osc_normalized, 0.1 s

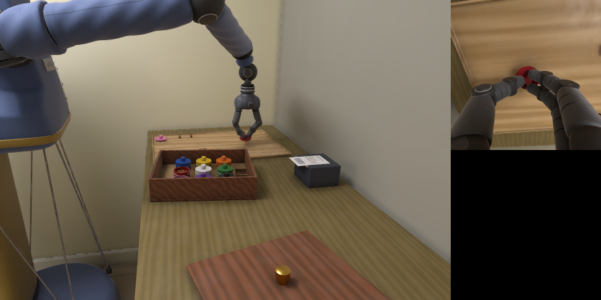R 886 -9 65, 0 0 -100, -97 24 0, 5, tips 0 -14 175, 15 13 177, -15 12 177. Base. Camera 386 -1275 475, 29 90 -34, 95 -30 1

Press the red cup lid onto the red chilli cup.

[0.002, -0.003, 0.010, 0.000, 0.000, 0.000, 1.00, 0.000, 0.000, 0.000, 0.000, 0.000, 0.000, 0.000, 0.000, 0.000, 0.000, 0.000, 0.000]
